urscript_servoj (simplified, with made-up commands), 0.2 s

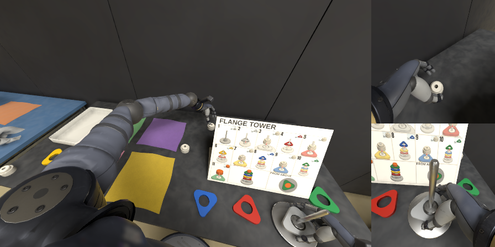R joints 7 84 -40 125 59 -22 55, 403 -255 34, -6 52 -85, 100 6 -4, 82, tips 15 -5 124, 24 97 125, 6 86 125, -10 43 56, -22 42 51. L joints 78 37 -90 60 96 -34 27, 730 200 80, 0 -46 -89, -100 0 0, 64, tips 15 -8 125, 23 -87 125, 6 -87 125, -10 -40 66, -21 -39 59. Torso joints 688. Base. Head 30 42. Camera 123 42 586, 64 37 -67, 50 -87 0
right: servoj([0.1273, 1.4707, -0.7033, 2.1809, 1.0212, -0.3872, 0.9661])
right: rq_move(37)
right: set_thumb([0.015, -0.005, 0.124])
right: set_index([0.024, 0.097, 0.125])
right: set_middle([0.006, 0.086, 0.125])
right: set_ring([-0.010, 0.043, 0.056])
right: set_little([-0.022, 0.042, 0.051])
left: servoj([1.3551, 0.6428, -1.5725, 1.0437, 1.6689, -0.6018, 0.4641])
left: rq_move(84)
left: set_thumb([0.015, -0.008, 0.125])
left: set_index([0.023, -0.087, 0.125])
left: set_middle([0.006, -0.087, 0.125])
left: set_ring([-0.010, -0.040, 0.066])
left: set_little([-0.021, -0.039, 0.059])
set_torso([0.688])
set_base([0.000, 0.000, 0.0000])
set_head([0.5243, 0.7325])

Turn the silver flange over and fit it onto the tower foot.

right: servoj([0.1305, 1.4681, -0.7043, 2.1796, 1.0299, -0.3927, 0.9588])
right: rq_move(13)
right: set_thumb([0.016, -0.010, 0.124])
right: set_index([0.024, 0.103, 0.125])
right: set_middle([0.006, 0.100, 0.125])
right: set_ring([-0.010, 0.043, 0.057])
right: set_little([-0.021, 0.041, 0.052])
left: servoj([1.3519, 0.6376, -1.5762, 1.0392, 1.6597, -0.5945, 0.4661])
left: rq_move(75)
left: set_thumb([0.015, -0.006, 0.125])
left: set_index([0.024, -0.088, 0.125])
left: set_middle([0.006, -0.089, 0.125])
left: set_ring([-0.010, -0.040, 0.067])
left: set_little([-0.021, -0.039, 0.060])
set_base([0.000, 0.000, 0.0002])
